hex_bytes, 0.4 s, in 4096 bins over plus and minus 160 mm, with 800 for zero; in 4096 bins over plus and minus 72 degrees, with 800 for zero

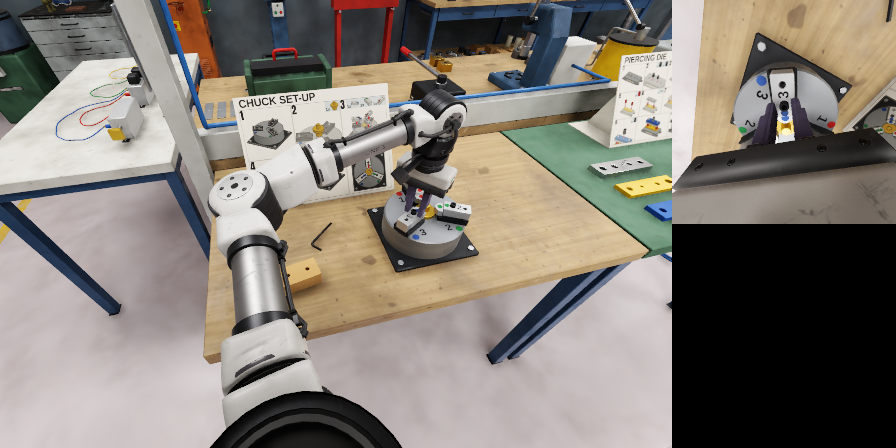R 181 457 492, 0 100 1, -80 -1 60, 21. Base. Head -14 46. Camera 581, 0 72 70, 100 0 0

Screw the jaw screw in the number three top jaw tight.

7FA7FF80380A7FE48DD02800800800800800
